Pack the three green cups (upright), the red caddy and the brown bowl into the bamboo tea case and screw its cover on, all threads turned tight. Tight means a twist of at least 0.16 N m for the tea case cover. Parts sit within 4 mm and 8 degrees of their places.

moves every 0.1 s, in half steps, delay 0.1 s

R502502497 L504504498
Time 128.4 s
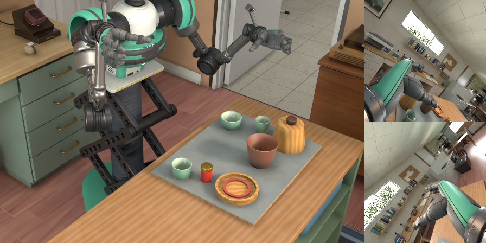C534 R473644553586496448448491415096t515488623i521606624m504606625r487607622l472604602e440736602 L578683641466505406412535534096t515512623i521394624m504394625r487393622l472396602e542751741

B501497500
B505491500
L503502495 B510481500
B515472500
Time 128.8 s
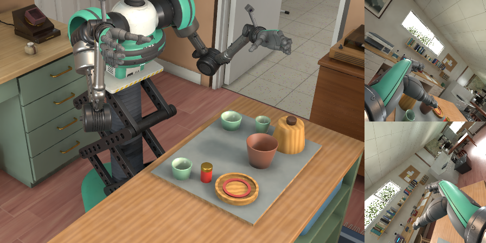C534 R473643551586496448448491415096t515488623i521606624m504606625r487607622l472604602e439736598 L577683638466505406412535533096t515512623i521394624m504394625r487393622l472396602e541751737

B520463499
B524456499
B527449499
B529445500
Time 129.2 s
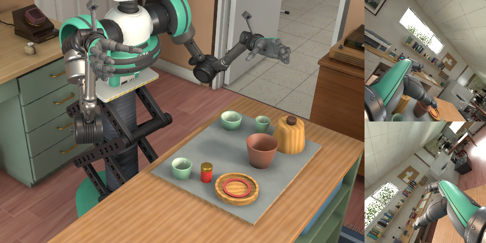C534 R467644530585496448448491415096t515488623i521606624m504606625r487607622l472604602e433736578 L572683617466505406413535534096t515512623i521394624m504394625r487393622l472396602e536751717

B531442499
B532440499
B533439499
B532440499
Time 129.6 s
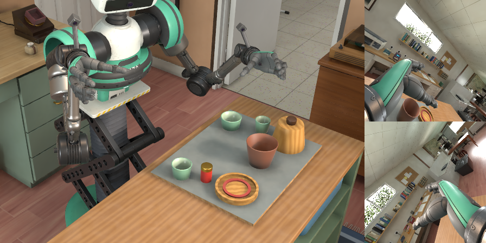C534 R459644502585496448448491415096t515488623i521606624m504606625r487607622l472604602e425736550 L564683588466505406413535534096t515512623i521394624m504394625r487393622l472396602e528751689

B530443499
B527448499
B525454500
B521461500
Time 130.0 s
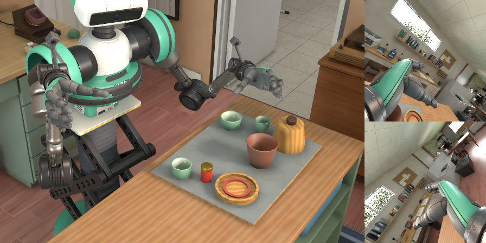C534 R451644476585496448448491415096t515488623i521606624m504606625r487607622l472604602e418736526 L557683563465505406413535534096t515512623i521394624m504394625r487393622l472396602e522751664

B517469500
B512478499
B507487500
hold
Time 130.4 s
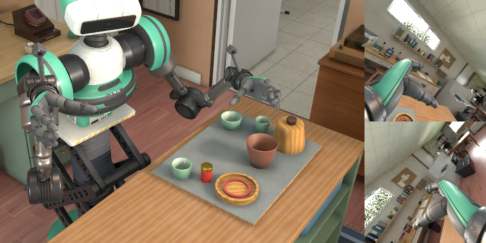C534 R448645465585496448448492415096t515488623i521606624m504606625r487607622l472604602e415736515 L554683551465505406413535534096t515512623i521394624m504394625r487393622l472396602e519751653

hold
hold
hold
R502504492
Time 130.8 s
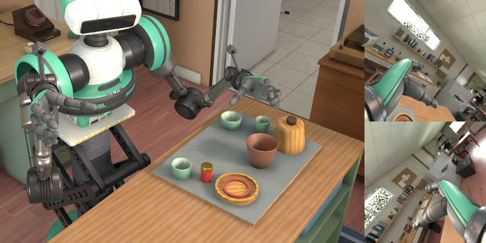C534 R449644466585496448448491415096t515488623i521606624m504606625r487607622l472604602e415736515 L554683553465505406413535534096t515512623i521394624m504394625r487393622l472396602e519751653

hold
hold
hold
R504504500 L503504499 E505502
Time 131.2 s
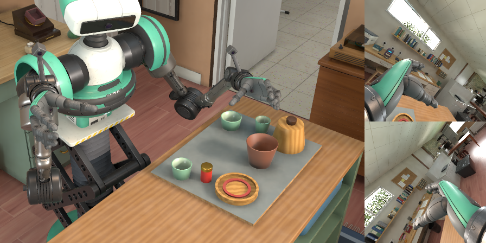C534 R449644466585496448448491415096t515488623i521606624m504606625r487607622l472604602e415736515 L554683552465505406413535534096t515512623i521394624m504394625r487393622l472396602e519751653

R504506498 E527509
E559520
E590530
E608536
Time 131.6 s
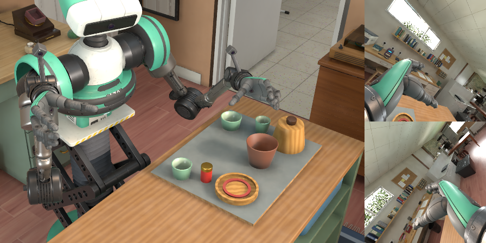C534 R449645466585496448448491415096t515488623i521606624m504606625r487607622l472604602e415736515 L554683552465505406413535534096t515512623i521394624m504394625r487393622l472396602e518751653

E606535
E583528
hold
hold
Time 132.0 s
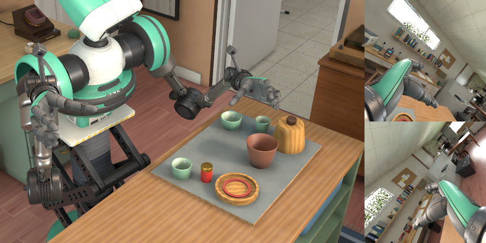C534 R449645466585496448448491415096t515488623i521606624m504606625r487607622l472604602e415736515 L554683552465505406413535534096t515512623i521394624m504394625r487393622l472396602e518751653

hold
hold
hold
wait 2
R511514508491490513500t500504501i500496501m500496500r500496500l500497502 L499492489519504484500t500496501i500504501m500504500r500504500l500503502
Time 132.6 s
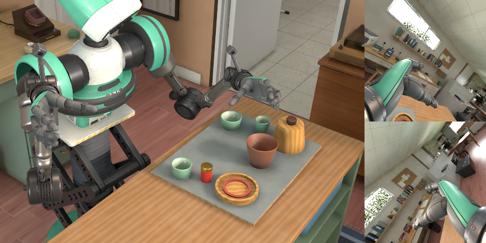C534 R449645466585496448448491415096t515488623i521606624m504606625r487607622l472604602e415736515 L554683552465505406413535534096t515512623i521394624m504394625r487393622l472396602e518751653

R521528523481480529500m500495500r500495500 L494480483541508466500t500490503i500505502m500503501
R529540535474472542500i500495501m500495500r500495500l500497502 L497472490561508452500t500499500i500501500m500502500r500502500l500501501
R533548544468466552500t500506500i500495500m500495500r500495500l500496502 L506472504574504443500t500501500i500501500m500501500r500501500l500501500
R538554550463464556500t500503501i500499500m500499500r500496500 L514472520581500439500t500503499i500499500
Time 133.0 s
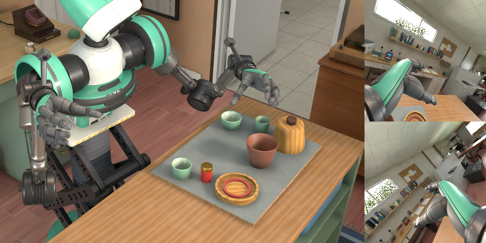C534 R453651472592510461466468411094t515492624i521600626m504601625r488601622l472601604e406742519 L553680551468544416425542551095t515507624i521398625m504397626r487397622l472398604e539732655

R539554552462462555500t500512502i500495501m500497500 L517472530584494440500m500501500e581350496
R541554551462462553500t500501500i500499500l500501500 L512478528581492439500e557362476
R542554553460462554500t500508501i500495501m500497500l501500500 L504486522580494436500i500501500
R545556554459462552500t500516501i500491501m500495501l500499500 L503500523575496431500
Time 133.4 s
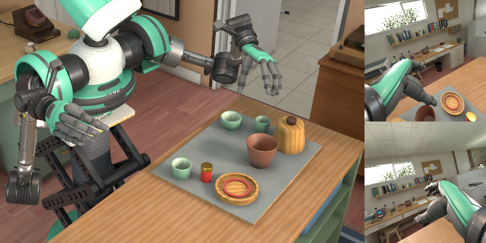C534 R460662483591536477503441419082t515501626i521596626m504598625r488598622l472599605e397743522 L556677558497587452439537570096t515509624i521397625m504398626r488397622l473402606e550710651

R545556554459460552500t501524500i500488501m500493500 L506508526571500427500
R546558557458458550500t500495499i500503499m500499500 L508518530567508424500
R550560560458458550500t500483498i500509499m500504500 L511526535567516424500
R551562562457456548500m500505500 L515538544568528430500
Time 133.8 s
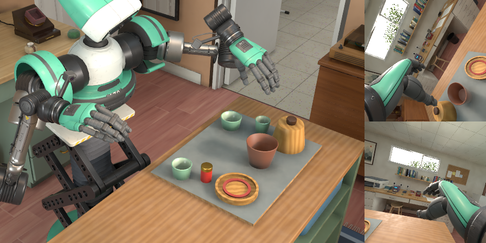C534 R470676497575565487553430452067t515511626i521591626m504593626r488598622l473595607e386739519 L559679567553585505458520589096t515509624i521398625m504398626r488397622l473402606e554693647

R552564564459456547500e480458470 L518546554569538441500
R554564567461454546500i500501499e491452464 L518554572571552458500
R554566569462452546500e502444459 L517560588569562477500
R556570573464448545500e517442458 L508560597554564505500
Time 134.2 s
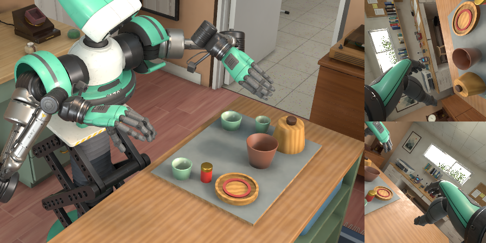C534 R479691511553584484584446494085t515497625i521597626m504597626r488598622l473594607e384729512 L564687581585550517491482598096t515509624i521398625m504398626r488397622l473402606e551693668

R557574574468448543500e542452459 L496558596538558530500
R557576574471446541500e568468466 L485554586520550548500
R557580574476446541500e585484478 L477558574507540559500
R552578564483450533500 L472568565500534567500e383448619
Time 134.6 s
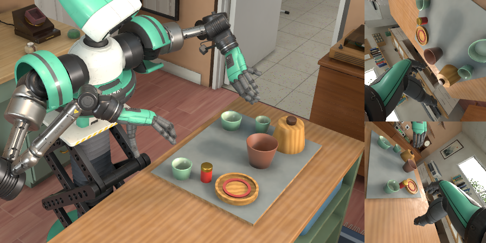C534 R490707528531593480590478538085t515497625i521597625m504597626r488598622l473594607e399723505 L562701601575566497535463586096t515509624i521398625m504398626r488397622l473402606e535685699

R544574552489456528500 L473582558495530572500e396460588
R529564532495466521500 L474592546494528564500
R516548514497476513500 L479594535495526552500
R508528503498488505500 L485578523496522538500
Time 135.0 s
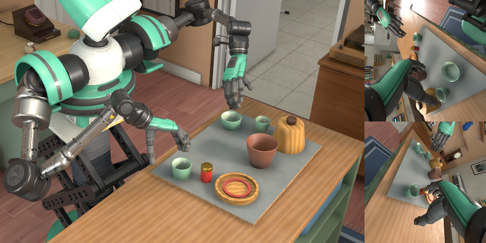C534 R496720537519596479578498562085t515497625i521597625m504597626r488598622l473594607e408724506 L555717612541590485563484576096t515509624i521398625m504398626r488397622l473402606e525681708

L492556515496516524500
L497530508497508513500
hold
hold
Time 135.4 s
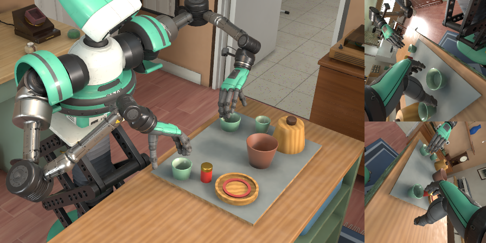C534 R497723538518596479575500566085t515497625i521597625m504597626r488598622l473594607e409725506 L551730616520596478573500568096t515509624i521398625m504398626r488397622l473402606e524682709

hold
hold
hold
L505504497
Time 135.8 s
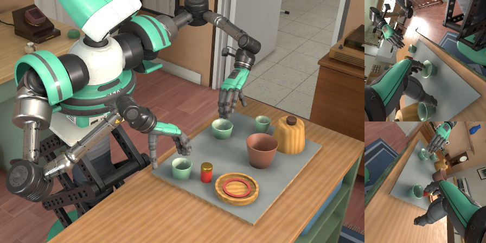C534 R497723538518596479575500566085t515497625i521597625m504597626r488598622l473594607e409725506 L551730616520596478573500568096t515509624i521398625m504398626r488397622l473402606e524682708

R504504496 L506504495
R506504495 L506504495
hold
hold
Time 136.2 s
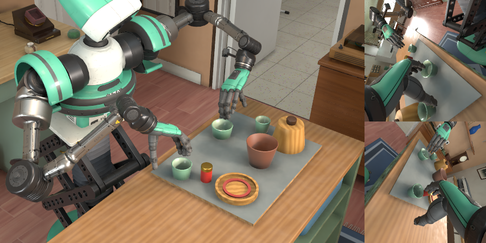C534 R497723537518596479575500566085t515497625i521597625m504597626r488598622l473594607e409725506 L551730616520596478573500568096t515509624i521398625m504398626r488397622l473402606e525682708

hold
L491498482500508500500
L476494465500514500500
L465500453502520499500
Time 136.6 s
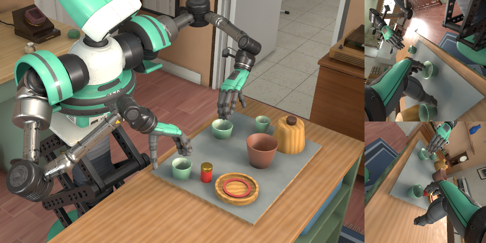C534 R497723538518596479575500566085t515497625i521597625m504597626r488598622l473594607e409725506 L549730613519596477576500565096t515509624i521398625m504398626r488397622l473402606e525682707

L462508450502520499500
L471514459500518500500
L482516473498512501500
L494512487498506501500
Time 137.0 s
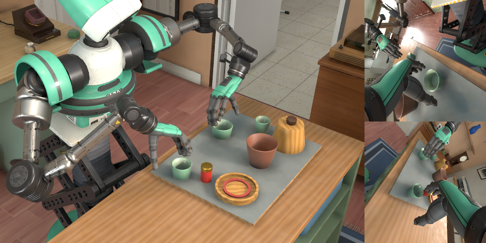C534 R497723537518596479575500566085t515497625i521597625m504597626r488598622l473594607e409725506 L541732604516596476584500554096t515509624i521398625m504398626r488397622l473402606e533686701

hold
hold
L504522496t500495500i500504500m500502499r500503500l499501501
L506542495t500494500i500506500m500504499r500505500
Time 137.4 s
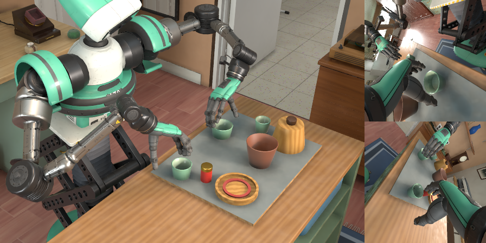C534 R497723538518596479575500566085t515497625i521597625m504597626r488598622l473594607e409725506 L541734604516596475584500554094t515508624i521399625m504398625r488398622l473402606e533687701

L504544496t500495500m500505500r500505500
L503532496t500495501m500502501
L504520498t500499500m500502500
Lr500501500
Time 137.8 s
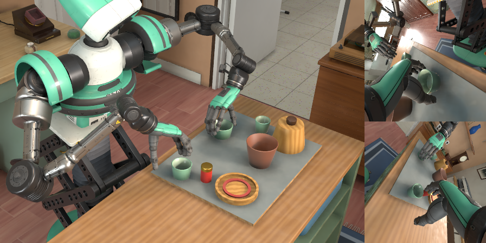C534 R497723538518596479575500566085t515497625i521597625m504597626r488598622l473594607e409725506 L541741603516596475585500553083t515501625i521404625m504403625r488403622l472403606e534688700

L504502498
hold
Lt500496500i500504500m500503500r500503500l500501500
Lt500494500i500506500m500506500r500505500l501502501
Lt500494500i500506500r500505500
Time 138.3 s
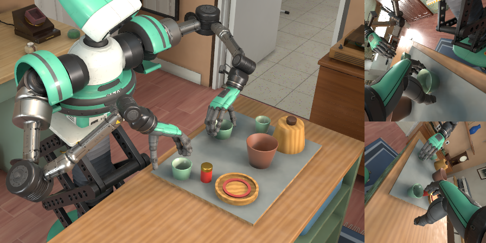C534 R497723538518596479575500566085t515497625i521597625m504597626r488598622l473594607e409725506 L541741603516596475585500553077t515499624i521408625m504406625r488406621l472404607e534687700

Lt500494500i500506500m500506500r500505500l500505502
Lt500494500i500506500m500505500r500505500l500503501
Lt500494500i500506500m500505500r500505500l500503501
Lt500495500i500506500m500505500r500505500l500506501
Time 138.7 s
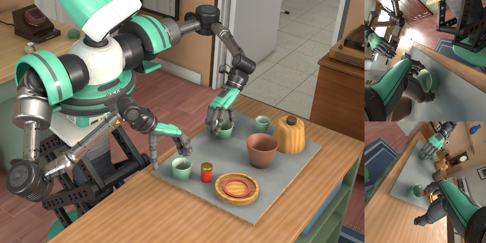C534 R497723537518596479575500566085t515497625i521597625m504597626r488598622l473594607e409725506 L541741603516596475585500553064t515493624i521414625m504413625r488412621l472408608e534687700

Lt499500500i500500501m500505500r500505500l500508501
Lt500497500i500501500m500500501r500506500l500508501
Lt500491500i500504500m500501500l500504500
Lt501484500i500507500m500502500
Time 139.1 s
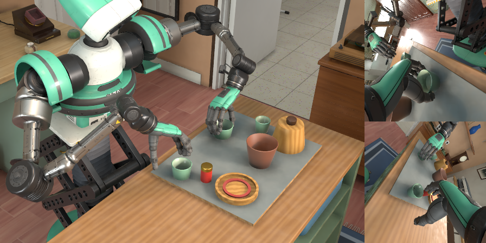C534 R497723538518596479575500566085t515497625i521597625m504597626r488598622l473594607e409725506 L541741603516596475585500553063t515492624i521414625m504414626r488419621l473417609e534687700

Lt501484499i500508499m500504499
L504498496i500510499
L504476487500496500500r500501500
L504454473500492500500t500486499i499510500m500505500
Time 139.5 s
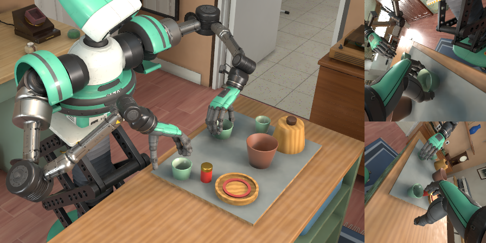C534 R497723538518596479575500566085t515497625i521597625m504597626r488598622l473594607e409725506 L541738603516596475584500554061t516491624i522415625m504414625r488419622l473418609e534688700

L506454437500486500500
L510464399500482500500
L511470378501482502500
L511472374500482500500e546518421
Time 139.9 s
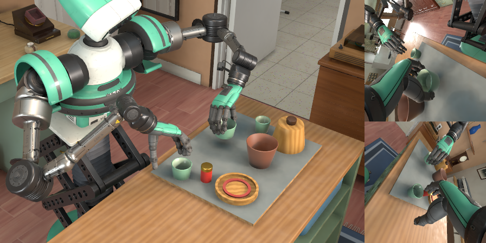C534 R497723538518596479575500566085t515497625i521597625m504597626r488598622l473594607e409725506 L542730585518596478577500563061t516491624i521415625m504415626r488420622l473418609e544694686

L512472376498480501500
L512470376497480499500
L512472376497480499500
L512474376498480501500
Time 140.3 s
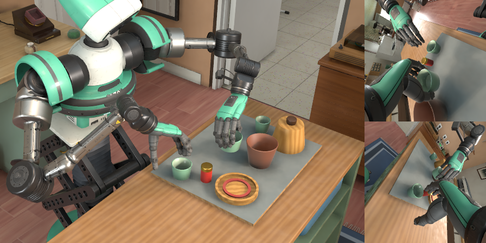C534 R497723538518596479575500566085t515497625i521597625m504597626r488598622l473594607e409725506 L544724559521596481568500574061t516491624i521415625m504415626r488420622l473418609e552697662

L511478374498482501500
L513490377499482498500e502480414
L511524401499482498500e497488441
L509552428497484499500e496504473
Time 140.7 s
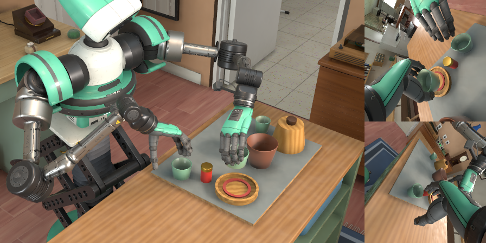C534 R497723537518596479575500566085t515497625i521597625m504597626r488598622l473594607e409725506 L545722536524596484557499582061t516491624i521415625m504415626r488420622l473418609e553696639

L507562461497488499500e498512501
L505550484497492499500
L504532496
hold
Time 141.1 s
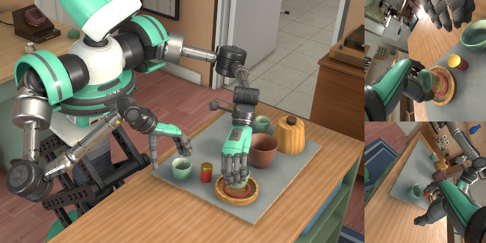C534 R497723538518596479575500566085t515497625i521597625m504597626r488598622l473594607e409725506 L546732531525596485552500585061t516491624i521415625m504415626r488420622l473418609e552700637

hold
hold
hold
L508516498
L512528501
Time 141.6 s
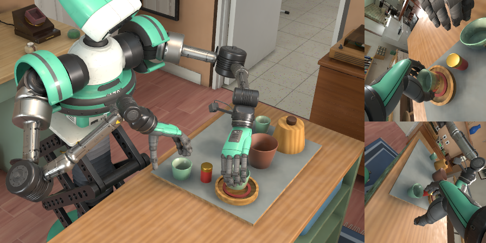C534 R497723537518596479575500566085t515497625i521597625m504597626r488598622l473594607e409725506 L546733531525596484552500585061t516491624i521415625m504415626r488420622l473418609e552700637

L510530502
L506522499
hold
L504506496
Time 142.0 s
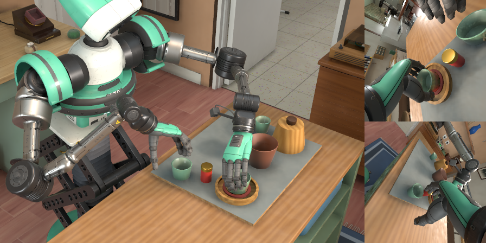C534 R497723537518596479575500566085t515497625i521597625m504597626r488598622l473594607e409725506 L547738532525596485552500585061t516491624i521415625m504415626r488420622l473418609e552702638

hold
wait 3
Lt499493500i500505500m500502500
Lt500499500i500501500m500501500
Lt500501500i500499500m500499500r500499500l500499500
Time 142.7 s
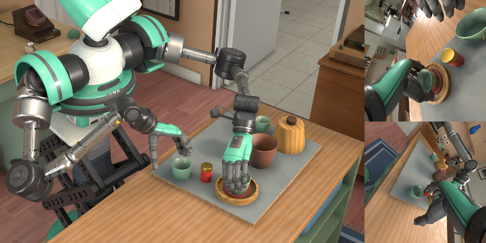C534 R497723537518596479575500566085t515497625i521597625m504597626r488598622l473594607e409725506 L547738532525596484552500585062t515492624i521414625m504414626r488420622l473418609e552702638

Lt500501500i500498500m500498500r500498500l500498500
Lt500502500i500498500m500497500r500497500l500497500
Lt500502500i500497500m500497500r500496500l500497500
Lt500508500i500492500m500492500r500487500l500492499
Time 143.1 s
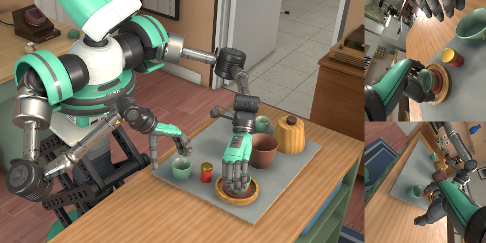C534 R497723538518596479575500566085t515497625i521597625m504597626r488598622l473594607e409725506 L547738532525596484552500585067t515494624i521412625m504411626r488417622l473415609e552702638

Lt500510500i500491500m500491500r500486500l500490498
Li500494500r500489500
Ll500494498
hold
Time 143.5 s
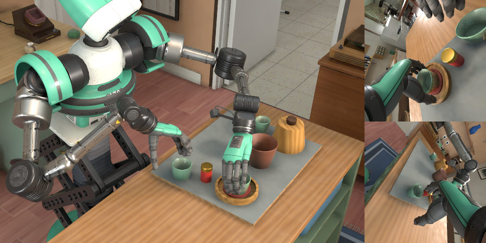C534 R497723537518596479575500566085t515497625i521597625m504597626r488598622l473594607e409725506 L547738532525596484552500585086t515503624i521403625m504403626r488403622l473405607e552702638

hold
R510502506500498500500
R524504521502492499500
R538510535504488498500
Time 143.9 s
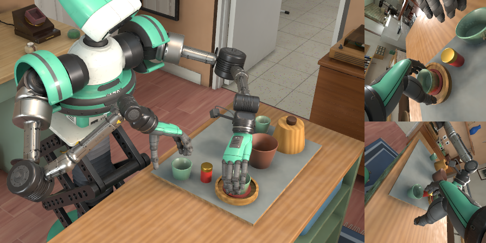C534 R499724540519596480573500568085t515497625i521597625m504597626r488598622l473594607e412725507 L547738532525596484552500585086t515504624i521403625m504403626r488403622l472402606e552702638

R544518543504484498500 L504502496
R539526538504486498500 L504486496
R529526526503490496500 L503456496
R515520513501494497500 L507426510501500502500
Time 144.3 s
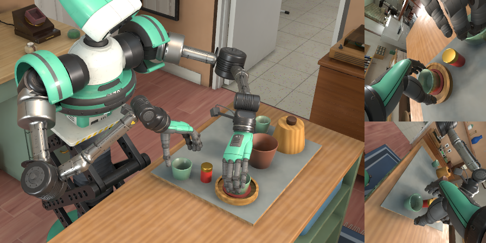C534 R507728548522596484567497575085t515497625i521597625m504597626r488598622l473594607e418728509 L547734532525596484552500585086t515504624i521403625m504403626r488403622l472402606e552701638

L515408530
R504504500 L529418562e512456574
L540450589499502503500e509470607
L547484608e500484630
